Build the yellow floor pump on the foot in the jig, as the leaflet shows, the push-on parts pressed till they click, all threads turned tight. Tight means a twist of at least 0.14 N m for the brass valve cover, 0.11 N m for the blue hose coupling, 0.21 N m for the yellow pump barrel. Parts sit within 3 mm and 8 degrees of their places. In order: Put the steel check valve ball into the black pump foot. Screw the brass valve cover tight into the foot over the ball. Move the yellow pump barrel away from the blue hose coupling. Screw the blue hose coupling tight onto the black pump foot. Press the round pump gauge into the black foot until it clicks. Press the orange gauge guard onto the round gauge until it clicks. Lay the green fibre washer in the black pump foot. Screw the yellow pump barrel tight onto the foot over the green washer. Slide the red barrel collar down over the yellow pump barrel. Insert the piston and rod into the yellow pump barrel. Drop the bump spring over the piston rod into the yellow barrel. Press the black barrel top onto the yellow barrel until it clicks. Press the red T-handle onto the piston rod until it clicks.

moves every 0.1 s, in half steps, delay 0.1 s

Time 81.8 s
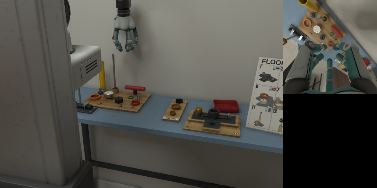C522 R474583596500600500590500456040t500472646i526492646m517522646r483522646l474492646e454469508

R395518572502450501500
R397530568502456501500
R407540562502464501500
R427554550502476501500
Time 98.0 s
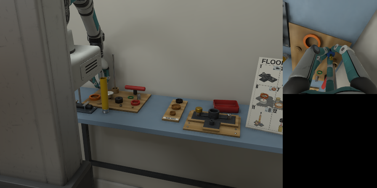C522 R441635608500600500582500558061t500484647i518495648m546564647r488517649l484495648e438510527

R510440489500488500500i496501498m497496500
R518418478500474500500m497496500
R536406458500456500500m497496500
R552408435500438500500m497496500
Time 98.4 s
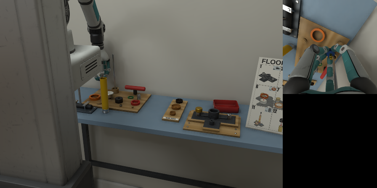C522 R443621605500600500573500569057t500482647i519494649m543559647r488516649l484494648e439499524

R568426416500424500500m497496500
R578446405498416499500m497496500
R579468404498412499500m497496500
R575482408498410499500m497496500
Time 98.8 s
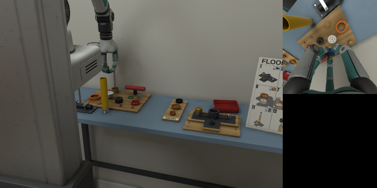C522 R458607587500600501524499597054t500482647i519494648m539554646r488516649l484494648e445476514

R573492412498412499500m497496500
R573496416498412499500m497496500
R572500418498414499500m497496500
R575502421498414499500m497496500
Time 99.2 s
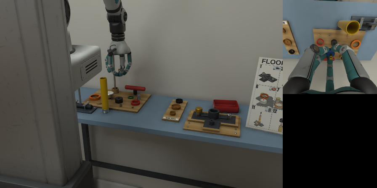C522 R473606569500600500460500592050t500482647i519494648m536549646r488516649l484494648e453466505

R577504425500414500500m497496500
R584506429500416500500m497496500
R588508431498418499500m497496500
R592510435498420499500m497496500
